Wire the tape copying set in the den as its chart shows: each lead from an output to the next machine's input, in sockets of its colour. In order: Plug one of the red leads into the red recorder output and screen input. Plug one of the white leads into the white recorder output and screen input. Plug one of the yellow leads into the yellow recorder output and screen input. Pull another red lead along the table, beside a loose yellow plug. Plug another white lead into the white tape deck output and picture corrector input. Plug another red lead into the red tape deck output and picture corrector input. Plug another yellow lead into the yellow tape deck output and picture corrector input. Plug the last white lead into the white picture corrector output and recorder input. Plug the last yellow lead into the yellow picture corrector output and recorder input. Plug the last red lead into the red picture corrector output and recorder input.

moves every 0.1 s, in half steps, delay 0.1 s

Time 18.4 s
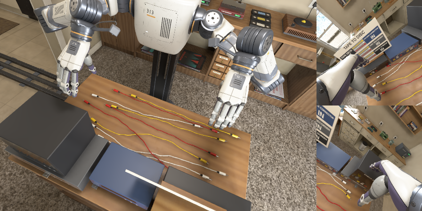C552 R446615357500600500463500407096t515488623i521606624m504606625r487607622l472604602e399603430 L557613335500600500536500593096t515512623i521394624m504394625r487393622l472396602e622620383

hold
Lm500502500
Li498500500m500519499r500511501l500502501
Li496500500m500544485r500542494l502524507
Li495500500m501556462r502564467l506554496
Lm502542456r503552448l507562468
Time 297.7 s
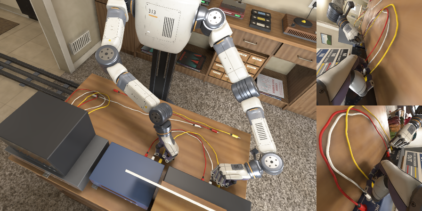C552 R521689320462583458590523464000t518537606i520551607m507544567r490542559l478541554e459628402 L578689296469584455592514462000t518463605i520448607m507456563r490458557l478458551e609638383

Rt500508497i501493497 Lt502484491i503515490
Rt500509496i501493496
Ri501492496 Lr500499500
R488502482500502500500t501510496
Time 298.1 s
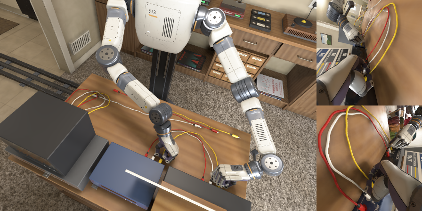C552 R521689320462583458591523464000t518537605i519551607m507544567r490542560l478541554e459628402 L577689296469584455592514462000t518462605i519448607m507455563r489458556l478458551e608638383

hold
Rt501511495i502491495m500500499r499500499l501500499
R486502482
Rt501512494i502490494
hold
R486502482t501513494i502489494m500500499r500501499
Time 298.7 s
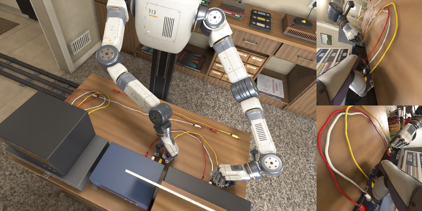C552 R520689320463583458590523464000t518538605i520551606m507544566r490542558l479541553e459628402 L577689296469584455592514462000t518462605i519448607m507455563r490457556l478458551e608638383

hold
Rt501514493i502488493l500501499
hold
Rt501515492i502487492m500501499r500500498
R484502478
R482502476t502516492i503486491m500501498l500500499
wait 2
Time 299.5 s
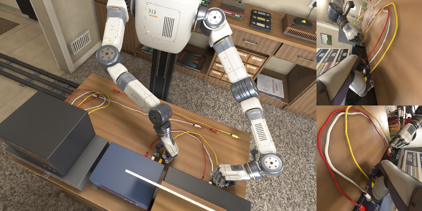C552 R520689320463583459591523464000t518538604i520551606m507545564r490542557l478542552e459628402 L577689296469584455592514462000t518462605i519448607m507455563r490457556l478458551e608638383

R486502488 L498502494
R490502498 L500502500
R494502504 L502502502
R496502506e490494498 L502502504
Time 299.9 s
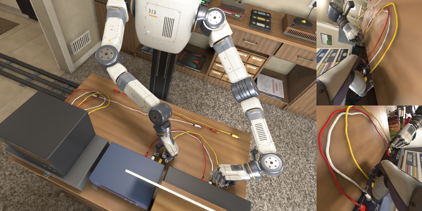C552 R520689320462583458590523464000t518538605i520551606m507545563r490542557l478541552e458628402 L577689296469584455592514462000t518462605i519448607m507455563r490457556l478458551e609638383

R498500504i503487492r500501499l500500499 Lt502486492i503513492
Rt501512494i502489494 Lt501490495i502509495r500500499
Rt500509496i501492496m500500499 L500500502t501492496i502508496
Rt500507497i501494497 Lt501490495i502509495
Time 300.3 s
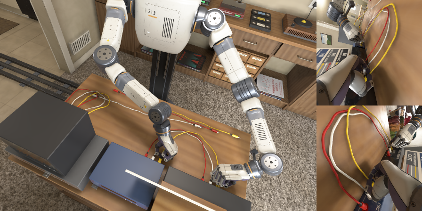C552 R520689321462583459590523463000t518539605i520550607m507545563r490543556l478542551e457627402 L577689296469584455592514462000t518463606i519448607m507455562r490457556l478458551e610639384

Ri501493496 Lt501488494i502511493
Rt500508496 Lt502486492i503513491
Lt502484491i503514490
R502500500 Lt502483490i503516489
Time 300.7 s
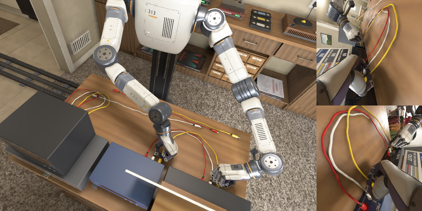C552 R520689321462583459590523463000t518539606i520550607m507545562r490543556l478541551e457627402 L577689296469584455592514462000t518462606i520448608m507455562r490457556l478458551e610639384

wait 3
R502500502 L502500502
R502500504 L502500504
R502500506
Rt501509495i502492495 L502500504t502486492i503512492
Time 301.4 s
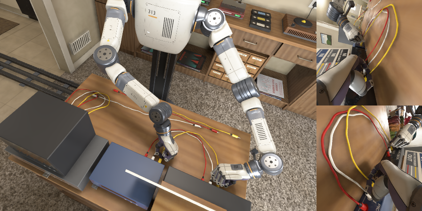C552 R520689321462583459590523463000t518539606i519550608m507545562r490543556l478541551e457627402 L578689296469584455592514462000t518461606i520450607m507455562r490457555l478458551e611639385

R504500506t501511494i502490493 Lt502489494i502509494m500500501r500500501l500500501
R504500506t501513493i502489492 Lt501492496i501507496m500501502r500501502l501501502
Rt502514492i503488491 Lt501495498i501504498m500501504r500501503l501501503
Rt502515491i503487490 Lt500496498m500501505r500501504l501502503
